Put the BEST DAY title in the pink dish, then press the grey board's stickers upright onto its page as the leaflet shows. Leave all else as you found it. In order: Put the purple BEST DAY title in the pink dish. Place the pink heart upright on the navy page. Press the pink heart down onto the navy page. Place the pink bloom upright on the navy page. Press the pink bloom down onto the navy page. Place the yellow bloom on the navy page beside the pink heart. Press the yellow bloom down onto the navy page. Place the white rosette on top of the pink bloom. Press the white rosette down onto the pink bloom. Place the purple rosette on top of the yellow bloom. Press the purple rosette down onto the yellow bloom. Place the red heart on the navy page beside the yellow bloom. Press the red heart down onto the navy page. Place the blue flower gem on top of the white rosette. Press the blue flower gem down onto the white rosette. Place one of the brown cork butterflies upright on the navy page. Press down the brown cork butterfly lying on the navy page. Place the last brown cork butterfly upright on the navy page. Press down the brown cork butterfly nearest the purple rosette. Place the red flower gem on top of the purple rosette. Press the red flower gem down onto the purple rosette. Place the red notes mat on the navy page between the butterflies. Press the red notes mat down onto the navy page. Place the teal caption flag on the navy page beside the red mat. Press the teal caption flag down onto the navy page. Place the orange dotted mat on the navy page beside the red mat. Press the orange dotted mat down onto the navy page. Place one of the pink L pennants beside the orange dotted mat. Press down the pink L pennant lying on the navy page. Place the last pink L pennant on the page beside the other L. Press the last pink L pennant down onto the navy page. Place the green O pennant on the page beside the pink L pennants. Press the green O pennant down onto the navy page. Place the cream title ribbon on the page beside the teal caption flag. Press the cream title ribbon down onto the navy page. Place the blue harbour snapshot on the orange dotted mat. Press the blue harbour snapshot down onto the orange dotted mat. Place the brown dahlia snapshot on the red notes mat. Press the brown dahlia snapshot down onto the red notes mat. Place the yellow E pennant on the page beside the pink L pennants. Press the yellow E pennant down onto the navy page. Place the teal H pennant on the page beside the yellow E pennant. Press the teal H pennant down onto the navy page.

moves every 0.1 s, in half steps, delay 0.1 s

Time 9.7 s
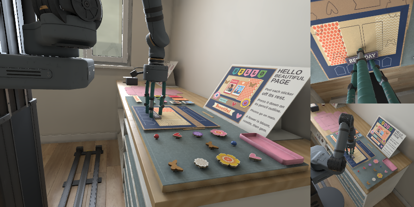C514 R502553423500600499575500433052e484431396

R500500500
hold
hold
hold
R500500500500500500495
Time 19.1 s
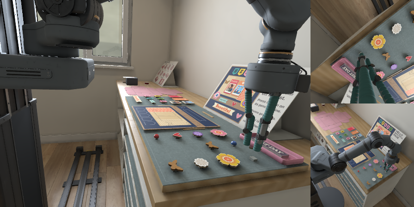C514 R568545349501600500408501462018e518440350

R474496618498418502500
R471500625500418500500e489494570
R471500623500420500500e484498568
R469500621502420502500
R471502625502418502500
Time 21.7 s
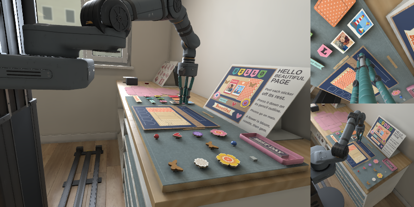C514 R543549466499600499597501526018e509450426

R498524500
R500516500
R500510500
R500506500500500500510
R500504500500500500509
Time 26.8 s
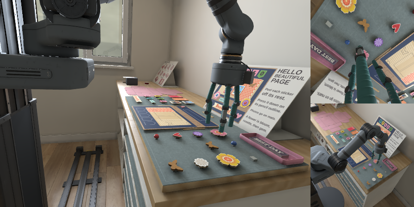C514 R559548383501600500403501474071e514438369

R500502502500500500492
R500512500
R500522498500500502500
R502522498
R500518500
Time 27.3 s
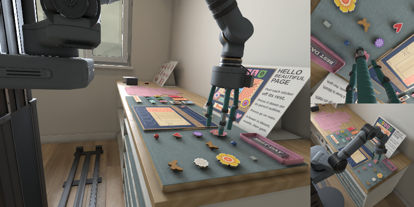C514 R559551383500600500403499475063e515440370

R500510500
R500504500
hold
R500502500500500500483
hold
hold
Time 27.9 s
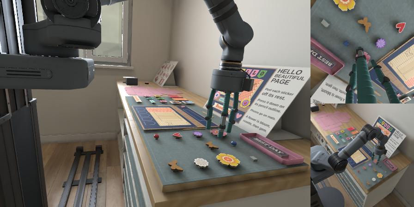C514 R559553383500600500403500475061e516442370

hold
hold
hold
R500500500500500500495
hold
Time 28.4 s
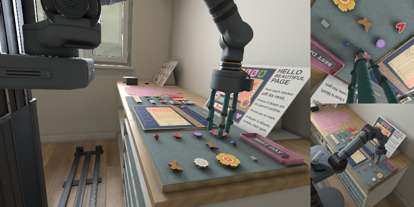C514 R559553383500600500403500475050e516442370

hold
hold
hold
R500488500
R500476500500496500500
R500472502500478500500
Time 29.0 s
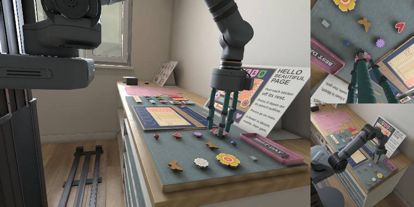C514 R559550383500600500404500474050e516440370

R498474502500456500500
R495476507500428500500
R490478513500408500500
R481484525500400502500
R474488533500398502500e482492514
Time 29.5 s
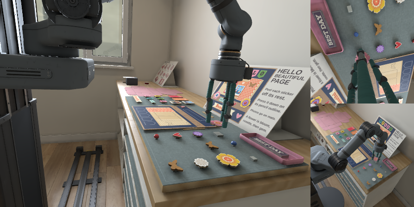C514 R557544386500600500444500417050e513435371

R467494542500396502500
R465498545500398500500
R466500547502398502500
R465502545500398502500
R469502540500398502500
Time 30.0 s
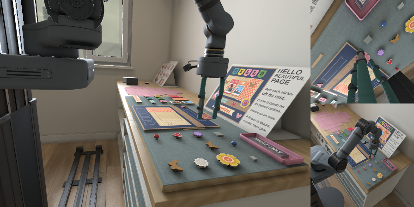C514 R548544398500600500538500407050e508433378

R474504533500398502500
R481508525500398502500
R486512518502398502500
R491516511502398502500e501512506
R495516505500402502500
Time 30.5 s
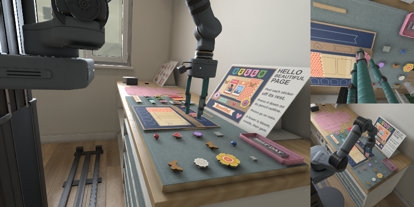C514 R543546405499600500595501470050e507432382

R498512500500420500500
R500510500500442500500
R500506500500468500500
hold
hold
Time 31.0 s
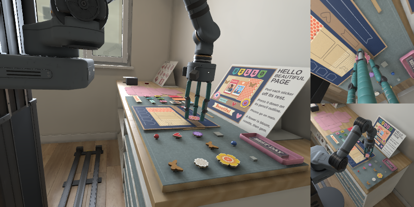C514 R543548405499600499597501525050e507434383

R500512500500500498500
R500522500500498498500
R498522500
R500516500
R500510500
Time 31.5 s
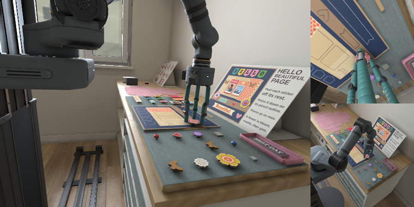C514 R543553405500600499596501526050e508437384

R500504500500500498510
R500502500500500500509
R500500500500500500500
hold
hold
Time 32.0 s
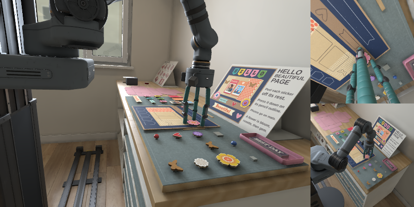C514 R543553405500600499596500526059e508437384

hold
R500490500
R500482500
R495488505
R489498509500500500471
R488500514
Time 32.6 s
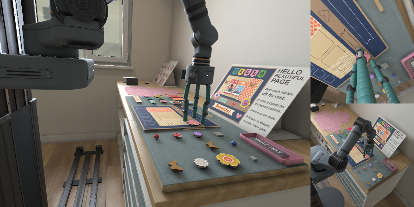C514 R542551406500600499597500526059e507435385

R487500512
R487500512
R487500512
R493506509
R498512502
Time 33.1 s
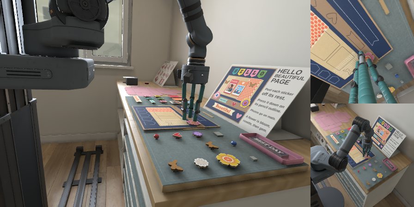C514 R539551409500600499596500526030e506435387

R500512500
R500510500
R500508500
hold
hold
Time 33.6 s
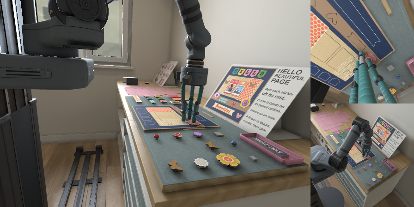C514 R539553409501600499597500526030e506436387

R500492500
R500478498500504502500
R501464494500522502500
R502460486500544500540
R507470461500572500540
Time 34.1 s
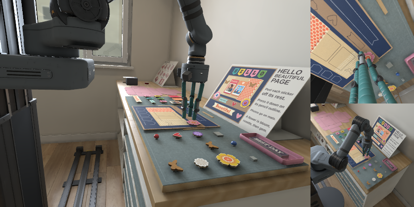C514 R539547408500600499599500515030e504432385

R512482434500594500540e494492448
R516492415500602500537
R514498405502602500500
R516500403502602500500
R518500403500602500500
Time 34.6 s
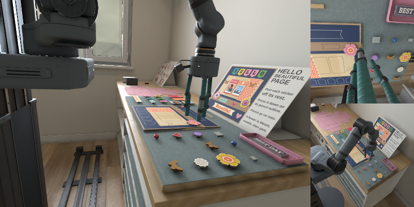C514 R542544387500600500573500432064e503430369

R518500403500602500500
R516500403500602500500
R516500403498602500500
R518500403498604498500e499506444
R517500407498604498500e499510446
